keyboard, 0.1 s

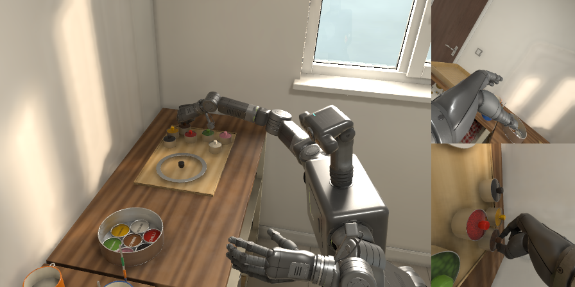R -143 941 1679, -17 74 65, -97 0 -25, 3, tips 15 34 124, 16 59 125, 6 44 71, -10 40 63, -21 39 57. L 85 639 630, -62 14 77, 77 29 57, 96, tips 15 12 123, 21 -106 124, 4 -106 125, -13 -107 122, -28 -104 102. Base. Camera 1858, 0 53 85, 100 -1 0

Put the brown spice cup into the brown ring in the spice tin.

R> r19 s5 x3
